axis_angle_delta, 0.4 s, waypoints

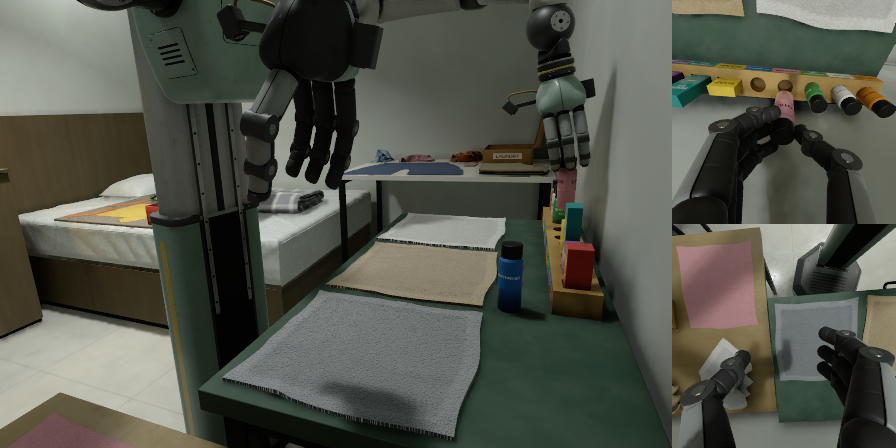R 421 -264 1070, -25 -7 -97, -26 97 0, 78, tips 0 -49 145, 23 47 147, 0 47 147, -23 47 147. L 536 335 1017, 19 5 -98, -26 97 0, 22, tips 0 19 145, 23 -13 145, 0 -21 148, -23 -13 145. Base. Camera 695 -539 1121, -61 75 -25, 78 62 -5

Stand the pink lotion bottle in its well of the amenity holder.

right position: 0.0 0.0 0.0; gripper: 7.9; thumb: 0.0 -0.1 0.0; index: 0.0 0.0 0.0; middle: 0.0 0.0 0.0; ring: 0.0 0.0 0.0
left position: -0.1 0.0 -3.5; rotation: -0.54 -0.76 -0.35 0.1; gripper: 0.7; thumb: 0.0 -0.5 -0.2; index: 0.0 0.0 0.0; middle: 0.0 1.0 -0.3; ring: 0.0 0.0 0.0
base: 0.0 0.0 0.0
